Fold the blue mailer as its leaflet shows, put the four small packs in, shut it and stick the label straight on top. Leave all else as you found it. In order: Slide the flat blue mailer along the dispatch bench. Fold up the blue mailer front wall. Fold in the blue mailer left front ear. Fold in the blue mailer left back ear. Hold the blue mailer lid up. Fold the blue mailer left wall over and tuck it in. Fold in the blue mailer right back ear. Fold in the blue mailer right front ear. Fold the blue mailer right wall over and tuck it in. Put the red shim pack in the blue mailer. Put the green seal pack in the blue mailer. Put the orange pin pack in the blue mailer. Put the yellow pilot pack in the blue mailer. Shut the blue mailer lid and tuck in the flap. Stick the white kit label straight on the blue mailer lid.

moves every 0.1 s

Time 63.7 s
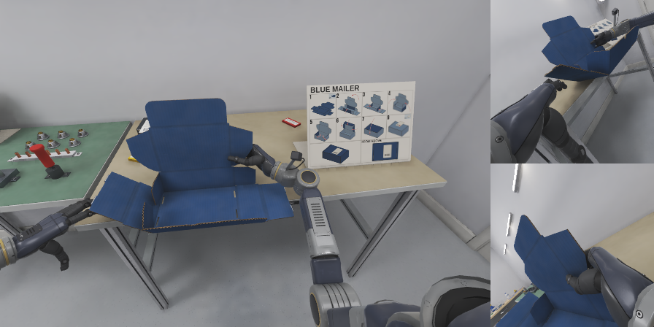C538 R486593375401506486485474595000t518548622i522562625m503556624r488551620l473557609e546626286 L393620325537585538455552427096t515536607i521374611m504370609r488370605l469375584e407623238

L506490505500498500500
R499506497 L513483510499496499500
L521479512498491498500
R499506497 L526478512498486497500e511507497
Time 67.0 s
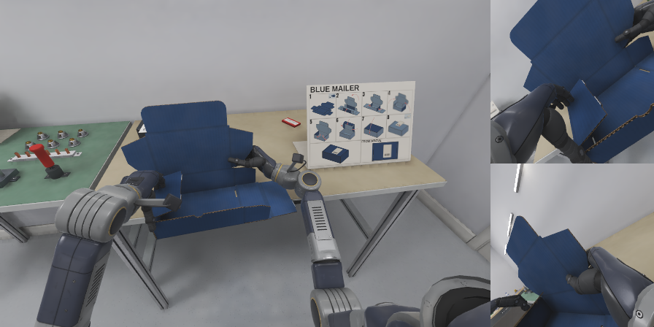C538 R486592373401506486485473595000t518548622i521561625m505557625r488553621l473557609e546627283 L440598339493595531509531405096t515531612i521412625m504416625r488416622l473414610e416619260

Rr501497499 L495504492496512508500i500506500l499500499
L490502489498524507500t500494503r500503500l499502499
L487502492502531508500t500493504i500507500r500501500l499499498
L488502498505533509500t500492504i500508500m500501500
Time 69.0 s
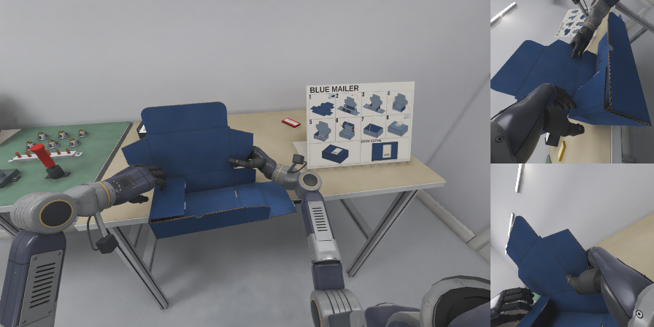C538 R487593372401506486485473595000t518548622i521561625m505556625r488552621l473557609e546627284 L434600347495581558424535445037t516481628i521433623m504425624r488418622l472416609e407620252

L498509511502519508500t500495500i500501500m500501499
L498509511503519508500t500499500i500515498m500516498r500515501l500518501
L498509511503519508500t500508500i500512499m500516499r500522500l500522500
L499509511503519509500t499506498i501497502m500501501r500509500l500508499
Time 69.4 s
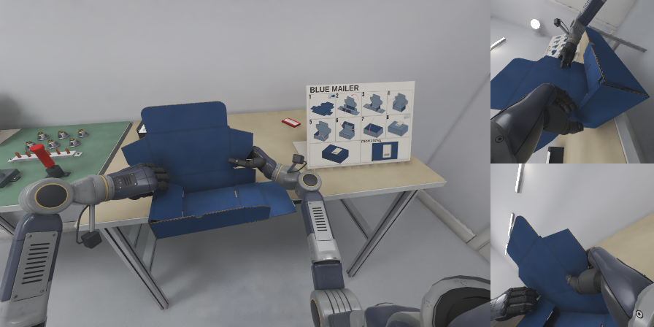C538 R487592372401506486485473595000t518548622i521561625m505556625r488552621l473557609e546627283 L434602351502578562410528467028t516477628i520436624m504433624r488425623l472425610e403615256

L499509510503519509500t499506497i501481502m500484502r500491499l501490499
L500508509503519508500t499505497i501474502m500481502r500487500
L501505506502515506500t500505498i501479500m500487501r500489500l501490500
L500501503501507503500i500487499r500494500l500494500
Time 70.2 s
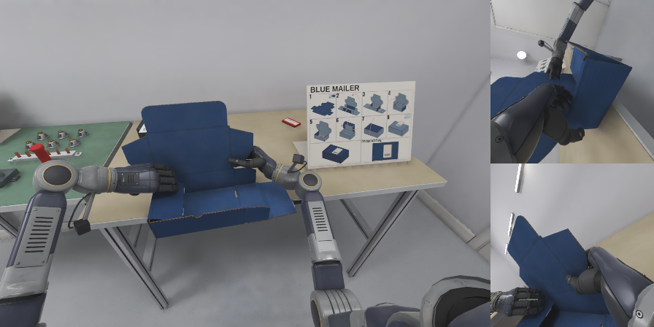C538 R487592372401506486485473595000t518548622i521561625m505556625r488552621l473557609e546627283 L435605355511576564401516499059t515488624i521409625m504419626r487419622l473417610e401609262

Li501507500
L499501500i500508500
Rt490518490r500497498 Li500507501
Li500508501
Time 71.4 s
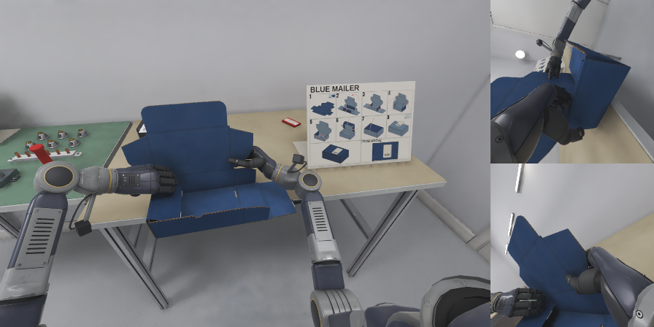C538 R487592372401506486485473595000t518548622i521561625m505556624r489552621l473557609e546627283 L435606355508576564401513497049t515485624i521419626m504423626r487422622l473419610e401610261

L505521494501493513500t500489500m500513500r500513500l500510500
L501518493501492513500t500493500m500504500r500513500l500510500
L500512493501492513500t501492498i500506499m500502498r500499500l500501500e499505491
L500504493501492512500t502482494i500513498m500504497
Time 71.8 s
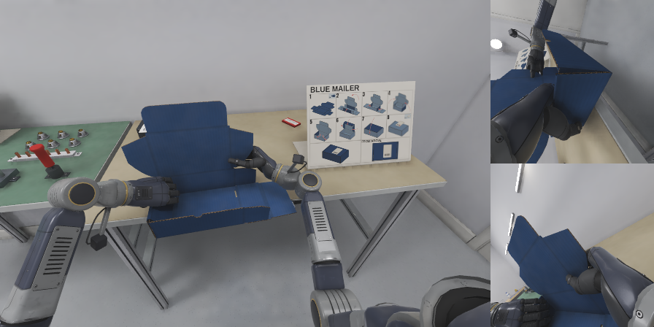C538 R487592372401506486485473595000t518548622i521561625m505556624r489552621l473557609e546627283 L435614352485574565401494485034t515474624i521419626m504431626r487437622l472432610e402614256

L498499495501495508500t503474490i500518497m501508496
L496497497t502481493i500512498m501509497
L496496499t500487496i500509499m500510498r500504500l500504500
L495496499t499491498m500511498
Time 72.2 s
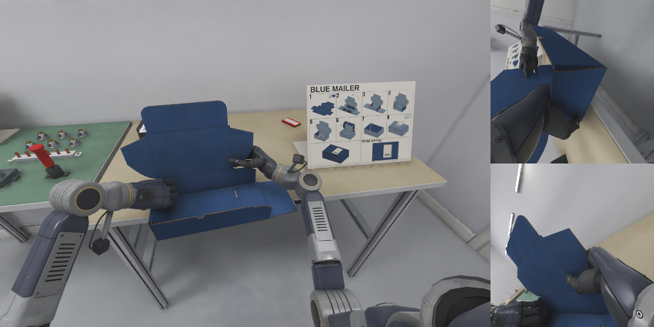C538 R487592372401506486485473595000t518548622i521561625m505556624r489552621l473557609e546627283 L434613351478573565403487481018t517464621i521429624m504433624r487430622l472429610e402614255

L496496499t499490497i499509498m500511497r500505500l500504500
L497496499t500486495i499510497m501511496
R499508499498500499500 Lt501483493i499511497m501511496
Lt501482493m500511496
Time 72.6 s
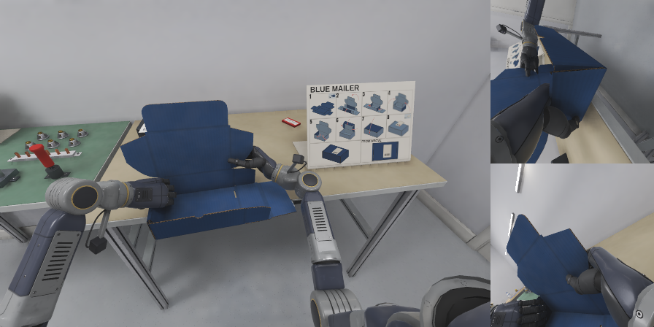C538 R486592372401506486485473595000t518548622i521561625m505556624r489552621l473557609e546627283 L433612350478573565403487481015t516463622i521432624m504436625r487435622l472433610e401613256

L498500503500501500500t501481492i500511497m500514495r500502500l500502500
L497501506500503499500i500511498r500503500l500504500
L496501509501505499500t501481492
L496501510501506500500t501480492m500512496r500503500l500503500
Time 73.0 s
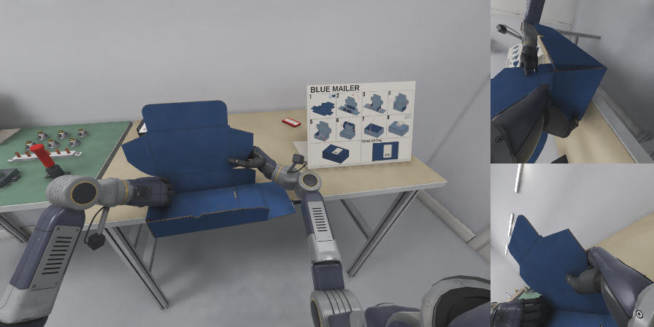C538 R487592372401506486485473595000t518548622i521561625m505556624r489552621l473557609e546627283 L432613352479573565402487484008t516461621i521437623m504440624r487437622l472435610e401612257

L497501509501506500500t500486495i500504499m500510497r500503500l500503500
L498501507501505499500t499487496i500503499
L499500504t499489496i500502500m501508497
Lt499487496m501509497r500502500l500502500
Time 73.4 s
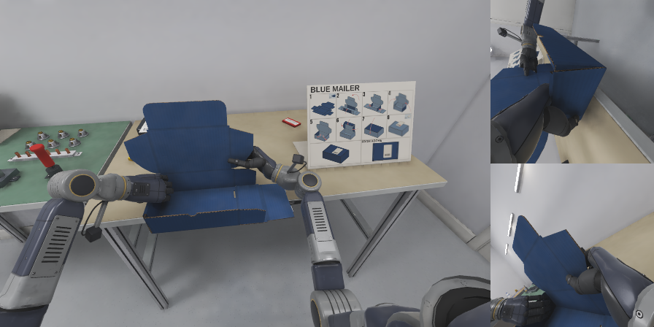C538 R487592372401506486485473595000t518548622i521561625m505556624r489551620l473557609e546628283 L431613356484573567401487491005t516460622i521439623m504442625r488441622l472439610e400610259

Lt499488496r500503500l500502500
Lt499489496l500502500
Lt498491497l500502500
L501502499i500501500
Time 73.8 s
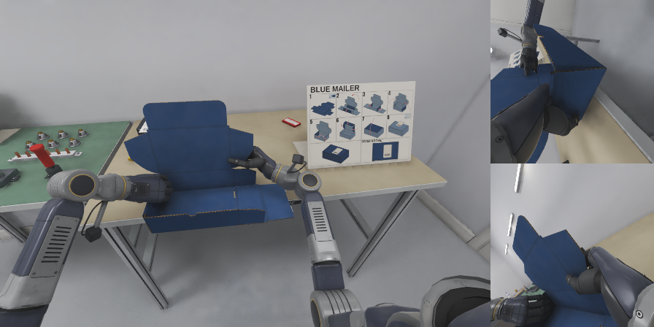C538 R486592372401506486485473595000t518548622i521561625m505556624r489551620l473557609e546628283 L431613356485573567401487491005t516461623i521439624m504442625r487443622l472441610e400610259

L501505498500500500500i500502500m501510496r500504498
L501507498500499500500t499489496
L501509497
L501511497500499500500t500491497i500500499m500507498r501501500l500501500
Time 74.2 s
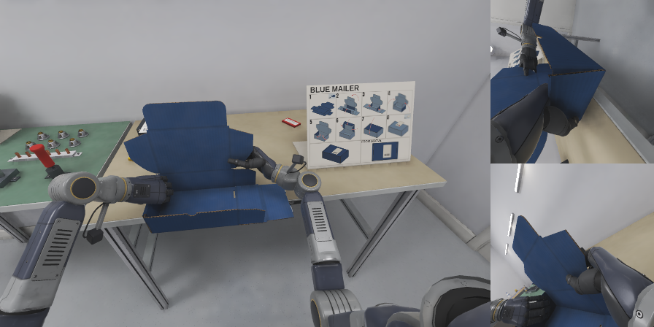C538 R486593372401506486485473595000t518548622i521561625m505556624r489551620l473557609e546628283 L431614356484572567401488489005t513462623i521440624m505443625r487444621l472442610e400611259

L501512497t501492498i500499500m500506498
L501512497t503491497i500500499m500505498
L500512498500500501500i500500501m500505498r500502499
Lt504492497
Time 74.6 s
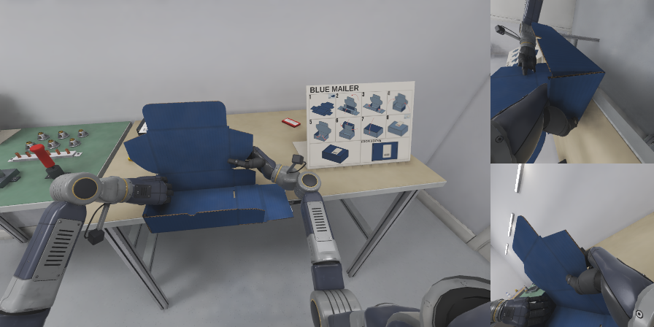C538 R486593372401506486485473595000t518547622i521561625m505556624r489551620l473557609e546628283 L431615356483573566402487488006t512463623i521440624m504443626r488444622l472443610e400611259

Lt504492498
Lt504493498i500499500
Lr500501500
R500507500t495516492i500485495m500490495r500497498 Lt503494499m500504499
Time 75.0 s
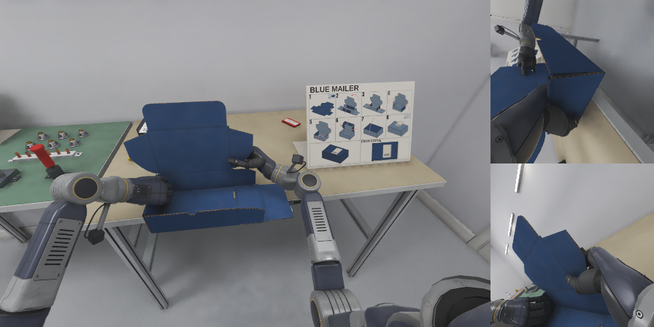C538 R486593372401506486485473595000t518547622i521561625m505556624r489551620l473557609e546628283 L431615356483574565402487488007t513463623i521439624m504443626r487444622l472443610e400611259

R500504500t496507497i500493498m500495498r500499499 L500508499t503495499i500499500
R500498500t499500500i499500500m500501500r500501500 L500506499
R499496500t499498500i499502500m500502500r500502500l500502500 L499505499i500499500
R499497499t499498500i500503500m500503500r500503500l500504500 Lt502496499
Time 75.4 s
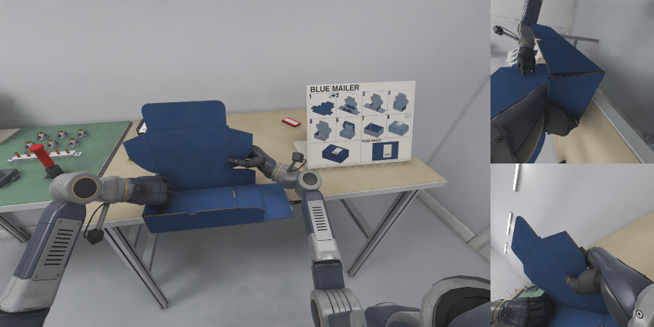C538 R486592372401507486484475595000t518545623i521563625m505558625r489553620l473558609e546627283 L431615355483574565401487489008t513464624i521438624m504443626r487444622l472443610e400611258

Rt499497500i500504500m500504500r500504500l500505500 Li500499500m500503499
Rt498484501i500510500m500510500r500512501l500511500
Rt498475501i500518500m500516500r500522501l500516500
Rt498474501i500517500r500518501l500515501 Lt502495498
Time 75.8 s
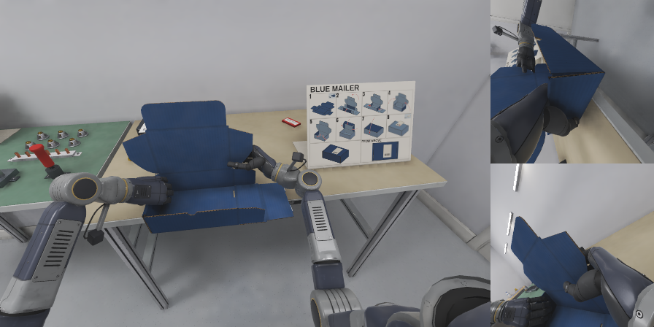C538 R486592372401507486484475595031t516527624i521576625m505570625r489569621l473572609e546627283 L431615355483573566402487489009t513464624i521437624m503443626r487445622l472443610e400611258

Ri500510500m499512500l500513500
Ri500501500r499507500 Lt501494498i500501500m501504498
R509505501498502495500t500497500i500497500r499505500 Lt502492498i500502500
R520511502495504488500t500498500 Lt502489497i500503499m501505498
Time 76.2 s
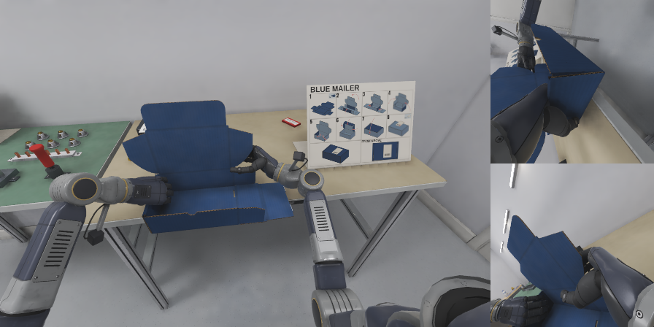C538 R489593372402512487485478596049t515515624i521580625m504579625r488579621l473581609e547627283 L431615355483573566402487489008t513464623i521438624m504443626r487445622l472443610e401611258

R526514502493505484500 Lr500501499
R527515503493505483500 Lt501491497
R522519502496505480500
R515523500500505477500 Lt501493498i500499501
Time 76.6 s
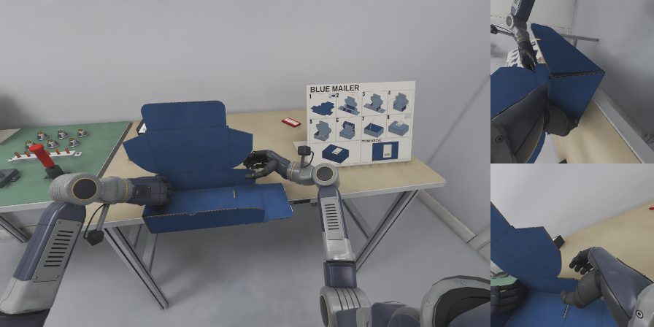C538 R500603373408539493488489599050t515514624i521579625m504579625r488579621l473581609e551627284 L431615355483573566402487489006t513463623i521440623m504443626r487445621l472443610e400611258

R509525497503504474500
R504525495505503473500 Lm500504498r501500500
R502519486505503474500 Lt501494498i500499500
R503510476505503475500 Lt501495499m500504499
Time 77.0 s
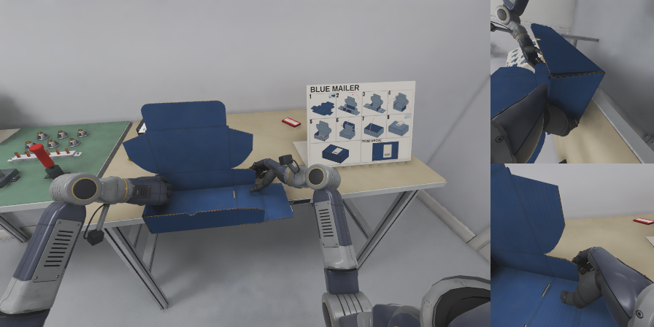C538 R503613369430571502489487599050t515514624i521579625m504579625r488579621l473581609e552628282 L431615355483573566402487489007t513463624i521439624m504443626r488444621l472443610e400611258

R500503470503503476500 Li500499500
R495500469502503476500 Lr499500500
R488499472502503475500 Lt501496499
R483497477503503475500 Li500499500m500504498
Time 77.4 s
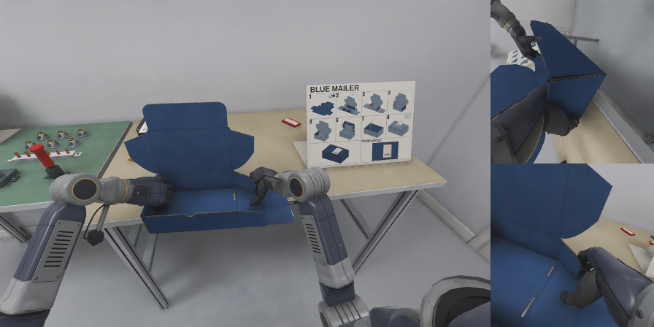C538 R502614359456590508490486599051t515514624i521581625m504579625r488579621l473581609e550629280 L431615355483573566401487489008t513464624i521438624m504443626r487444621l472443610e400611258

R477497481503502475500 Lt501497499
R472498484502502475500i501497501m500500501
R467498489503503479500e485485529
R463500494505502485500 Lt501494498
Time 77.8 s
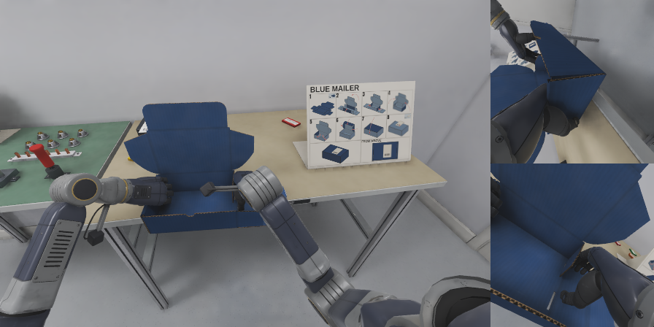C538 R491613352493599515490484598050t515514624i521579626m504579626r488579621l473581609e545624290 L431615355483573566401487489009t513464624i521437624m504443626r487444621l472443610e401611258

R464502503507501491500 Lt501493498i500501500
R468502513508500497500 Lt501491498i500502500
R479502513506499500500 Lm501504499
R492501505502499501500i500501499 Lt501492498
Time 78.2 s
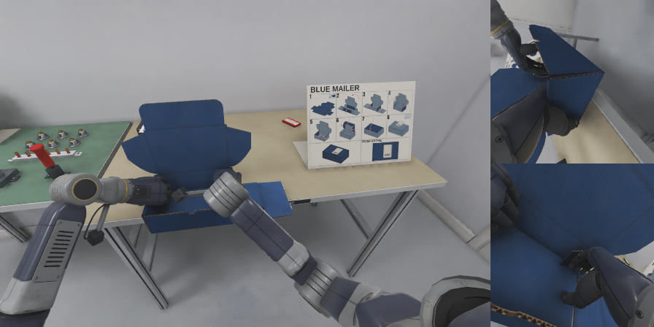C538 R480614356498597524489476597049t515514624i522578626m503579626r488579621l473581609e540620295 L431615355482573566402487488008t513464624i521439624m504444626r487444621l472443610e401611258

Ri500501499 Lt501493498i500499500m500502499
R501500500i500502500 Lt501495498i500498500
R513498493495500501500 Lt501496499i500497501
R531494483489499503500m501501499 Lt501497499m500501500
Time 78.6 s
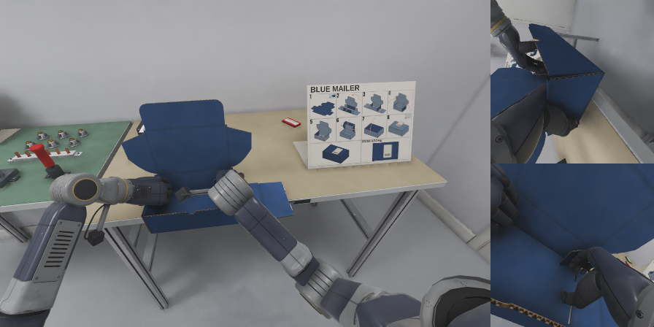C538 R484613354496598519489481598050t515514624i521579626m504579626r488579621l473581609e540621294 L431615355482573566402487488009t513465624i521437625m504444625r487444621l472443610e401611258

R547494488488499505500 Lt501495499i500500501
R555496500490499507500 Li500501500
R542498504494499506500 Lt500496499m501502499
R518499502 Lt501497499i500499499
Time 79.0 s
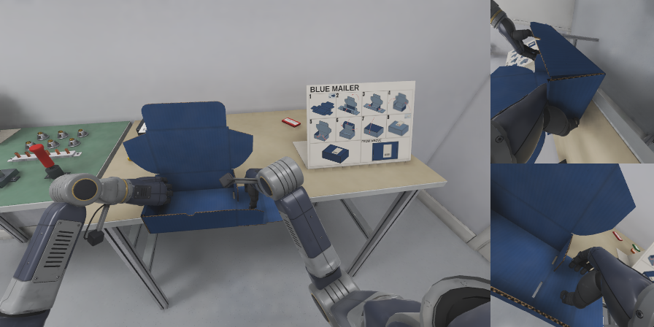C538 R501612353487599507489491599050t515514624i521580626m504580625r488579621l473581609e547624290 L431615355482573566402487489009t513464624i521437625m504443626r487444621l472443610e400611258

Lt501498499i500499500m500502499
hold
Lt501495499i500501500
R508500497498500502500 Lt501491498i500503499m500503499
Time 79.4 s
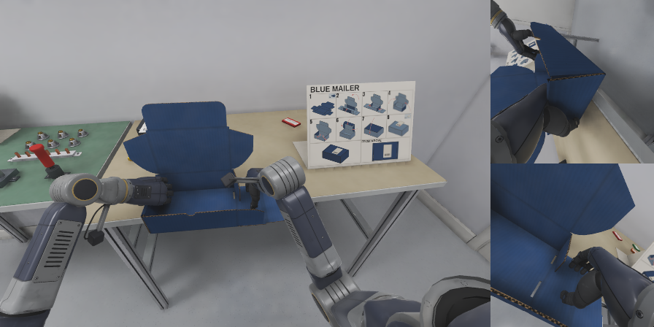C538 R502612353487599506488492599050t515514624i521580626m505580625r488579621l473581609e548624290 L431615355483573566402487489009t513465624i521437625m504444626r487444621l472443610e401611258

R526499493495500505500
R536499486494500506500 Lt501492498
R531500476494500504500e512506486 Lt501494498i500499500
R514501469496500501500 Lt501495499
